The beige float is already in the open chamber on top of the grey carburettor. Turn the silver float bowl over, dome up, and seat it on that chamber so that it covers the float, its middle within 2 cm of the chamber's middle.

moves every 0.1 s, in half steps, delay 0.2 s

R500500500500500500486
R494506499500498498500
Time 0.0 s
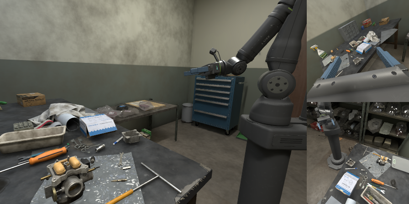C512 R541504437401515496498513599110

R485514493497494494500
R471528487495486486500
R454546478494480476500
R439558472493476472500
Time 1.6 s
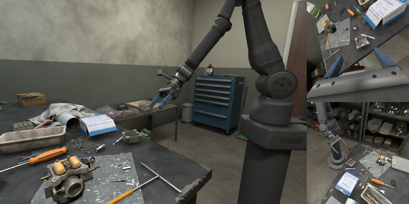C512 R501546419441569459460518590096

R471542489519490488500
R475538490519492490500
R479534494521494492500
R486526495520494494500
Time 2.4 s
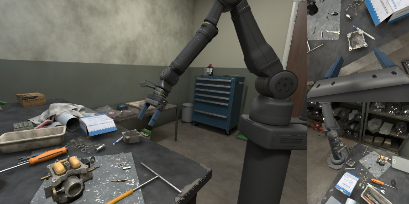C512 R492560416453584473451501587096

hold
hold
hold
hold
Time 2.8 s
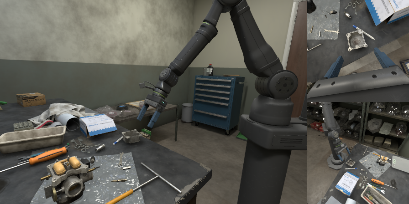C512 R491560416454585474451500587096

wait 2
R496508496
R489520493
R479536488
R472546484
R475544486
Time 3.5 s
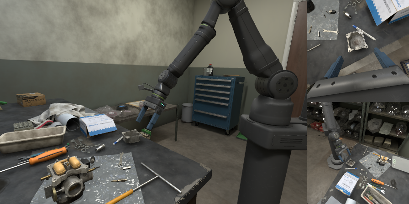C512 R489564414454585474451500587096

R483530492
R491514495
R498504498
hold
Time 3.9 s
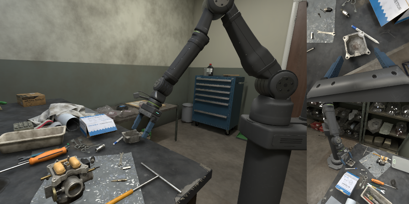C512 R485571412454585474451500587096

hold
R500500500500500500460
R500500500500500500460
R500500500500500500460
hold
R500500500500500500460
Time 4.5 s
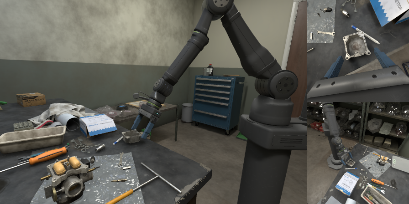C512 R485571412454585474451500587086

R500500500500500500490
R500498500500500500490
R500494500500500500490
R500488500500498502500
R500480500502492502500
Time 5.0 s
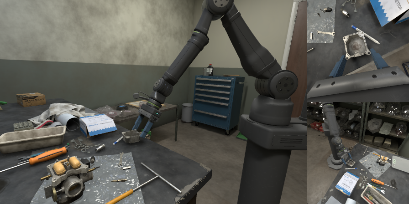C512 R485571412454585474451500587075

R500472498504486502500
R498468496506478499500
R498466496510470497500
R498470498514466495500
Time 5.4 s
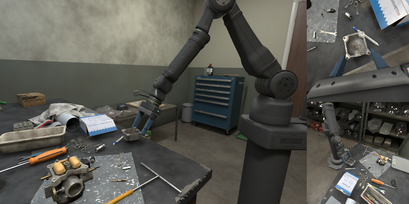C512 R485567412455585472445498583075

R498474498516466495500
R496480498518466494500
R498482500519466492500
R498486500523468490500
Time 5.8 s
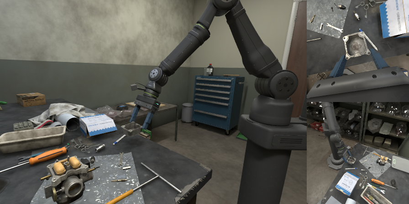C512 R484560411465589471425492566075

R496490500527468489500
R494494501531468489500
R494496503533470487500
R494498503535472487500
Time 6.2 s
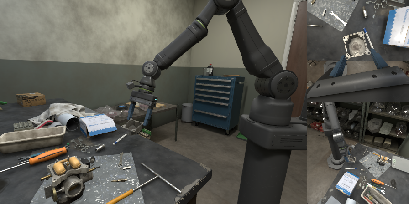C512 R484558411478596482411488544075

R495500507537474489500
R495502507541474488500
R495504507543474488500
R495506507545476490500
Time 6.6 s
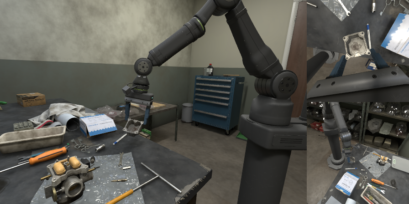C512 R483558412489599505403488521075

R497508508545478490500
R497508510547478492500
R495508511550478493500
R497506508548480494500
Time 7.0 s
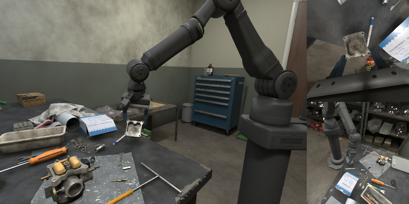C512 R482559414494593536400493501075

R497502506542484496500
R498502504528488499500
R500502502516492499500
R500500502
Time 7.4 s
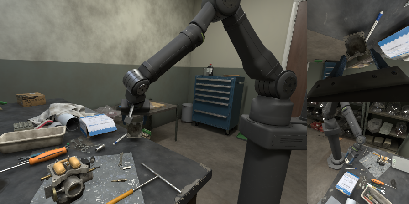C512 R481560416491579560401498487075

R500500500502500500500
hold
hold
R500504500
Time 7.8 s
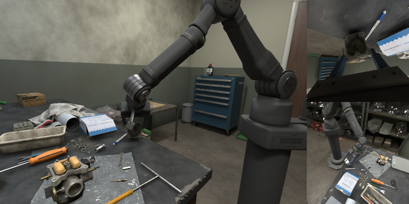C512 R481560416489574566401500483075

R500508500
R501512494494500499500
R503512486486500497500
R504508478480500496500
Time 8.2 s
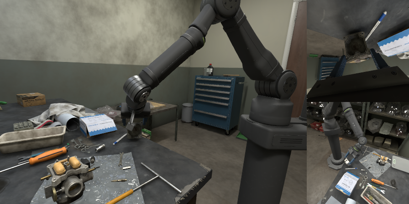C512 R481562416489575565401500483075

R503508470476500496500
R505506467472500497500
R505504465472500497500
R506508461473500494500
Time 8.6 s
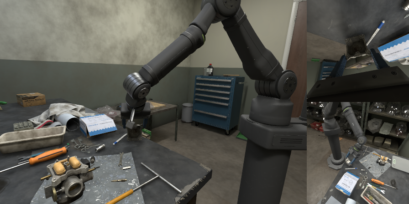C512 R482563411491584554401500484075

R506512459473500494500
R506518461474500496500
R507524463472500497500
R505530467471500495500
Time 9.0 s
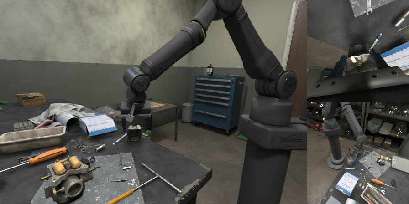C512 R483564403494592538401500484075

R505534471473500494500
R504538476473500494500
R504540482476500496500
R503534490480500496500
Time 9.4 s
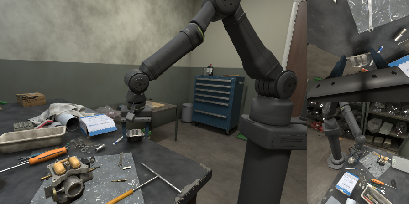C512 R484569396497598519401500484075

R501528494482500496500
R500520496486500497500
R500512498
R500506498498500500500
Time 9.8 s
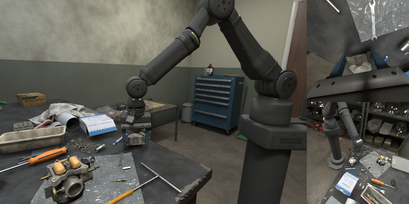C512 R485577393500600502401500483075

hold
R500500500
hold
R500500500500500500519
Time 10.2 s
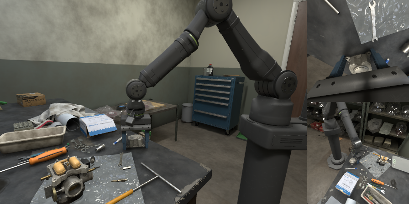C512 R485578393500600500401500484075

hold
hold
hold
hold
hold
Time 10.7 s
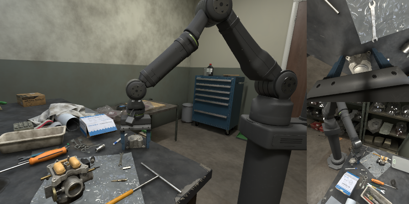C512 R485578393500600500401500484094

hold
R500492500
R500482500498500502500
R500470500498498504500
R500460500499494506500
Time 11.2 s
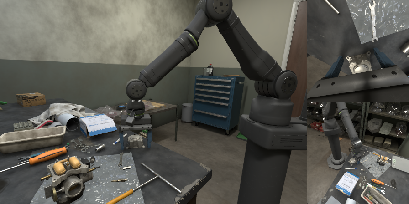C512 R485577392500600500401500484094

R500456502499480510500
R498460504499464514500
R501468506499452516500
R503476508502444518500
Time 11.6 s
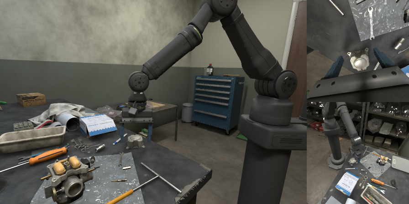C512 R484569393493600499404493474094

R505482512506442518500
R505488516508442517500
R508492517510442517500
R510496519512442517500
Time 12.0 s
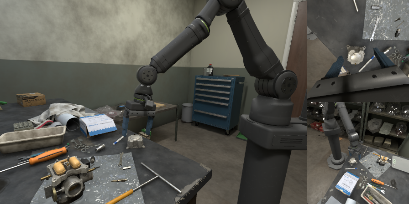C512 R485564395482598496424483437094

R510500519513444515500
R508502519513444515500
R503504516515444515500
R501506514520444516500
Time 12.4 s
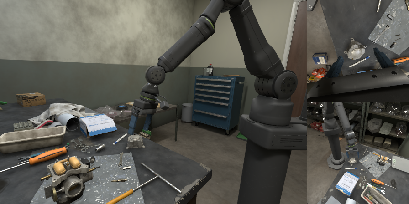C512 R487563398473596495455482413094

R501508508520446516500
R499506506520448516500
R498504502515460511500
R498502500509476507500
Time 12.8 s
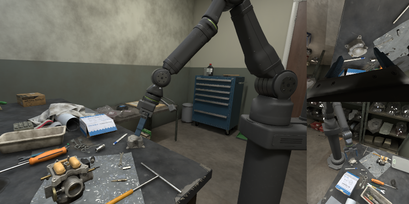C512 R487564401464593494495491400094

R498502500504488504500
hold
hold
hold
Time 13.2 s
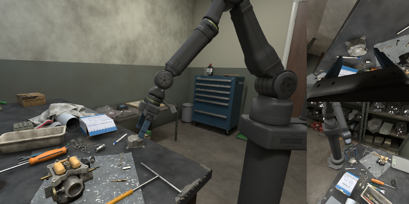C512 R487565402460591493517500401094

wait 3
R496508500
R492520501
R484536499
R478548498
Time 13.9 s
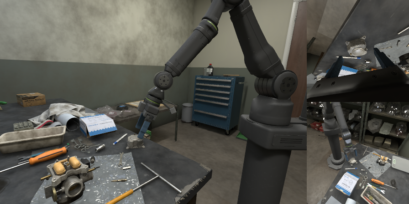C512 R486567402460591493517500401094

R480542500
R488530499
R494514499
hold
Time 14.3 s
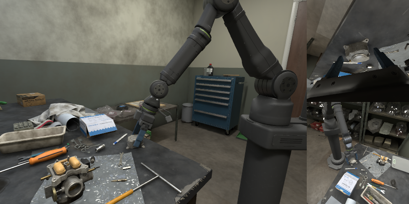C512 R482575401460591493517500401094

hold
R500498500500500500460
R500500500500500500460
R500500500500500500460
hold
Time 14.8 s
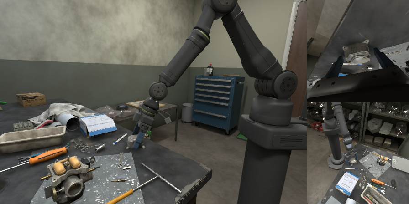C512 R482576401460591493517500401094

R500500500500500500460
R500500500500500500490
R500498500500500500490
R500492500500500502490
R498482498
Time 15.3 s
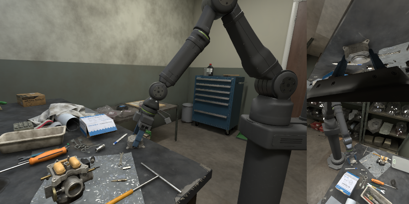C512 R482576401460591493517500401065

R495466492500498502500
R493454485500494504500
R487446473500490504500
R480442460500488502500
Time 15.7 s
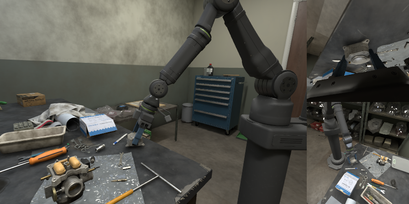C512 R481572401459591493517500401065

R473444446500486500500
R468446435500482502500
R463452427500482502500
R460456419498480502500
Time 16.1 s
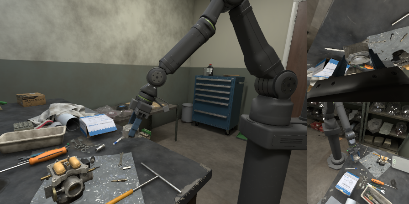C512 R477559391458590489527501404065

R458462416498480502500
R458464412498480502500
R455472410500480502500
R455478410500480502500
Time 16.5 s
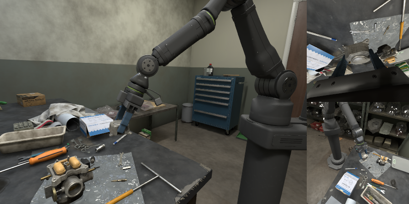C512 R468550373459590483541501409065

R455482408500480502500
R460486413498482502500
R460492419498482500500
R465496425500482500500
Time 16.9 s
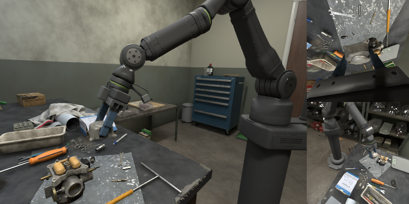C512 R459545354461589477554502416065

R468504435500484498500
R472508440500484498500
R480514458502486496500
R487514469502490496500
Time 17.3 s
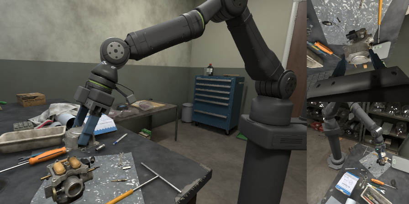C512 R452545340465590473563501422065

R492516479502492496500
R497514488502494496500
R500512496
R500506500
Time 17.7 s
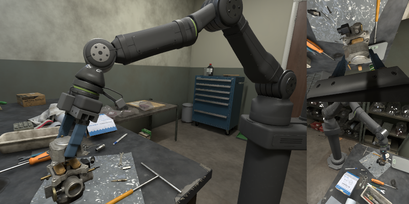C512 R449548332470591471570500428065

R500502500
hold
hold
hold
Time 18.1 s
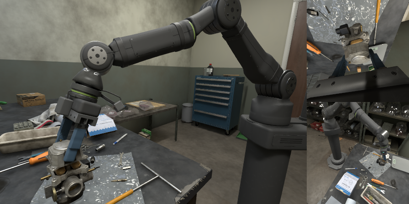C512 R449550332471591471570500429065

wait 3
R500502500
R500504500
R500506500
R500508500
R500512500
R500512500
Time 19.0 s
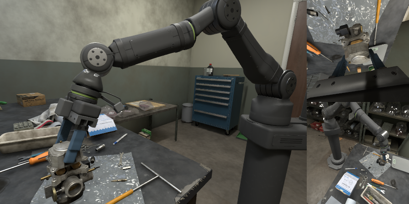C512 R449551332471591471570500429065

R500510500
R500510500
R500510500
R500510502
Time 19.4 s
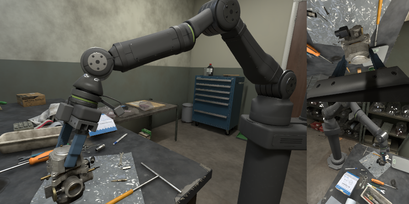C512 R449554332471591471570500429065

R500508502
R500508500
hold
R500502500
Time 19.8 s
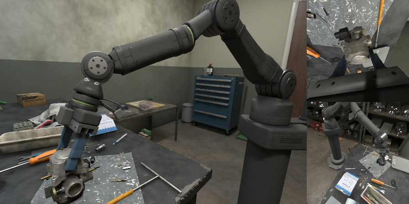C512 R449555332471591471570500429065

R500500500
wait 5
R500500500500500500529
hold
hold
hold
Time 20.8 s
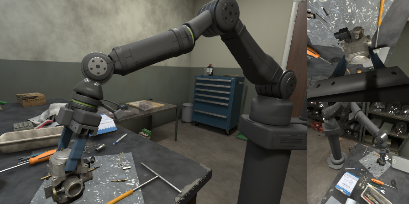C512 R449555332471591472570500429066

hold
hold
R502496502
R504490504
R507474507
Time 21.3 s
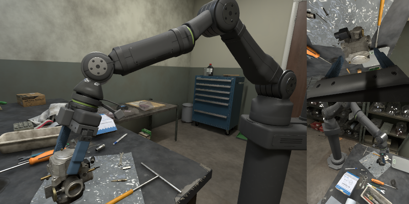C512 R449555332471591472570500429094

R511456511
R518434516
R522416520
R522406522
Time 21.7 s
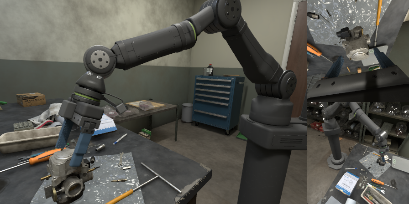C512 R451548334471591471570500429094

R518414518
R513430515
R509452509
R505476506
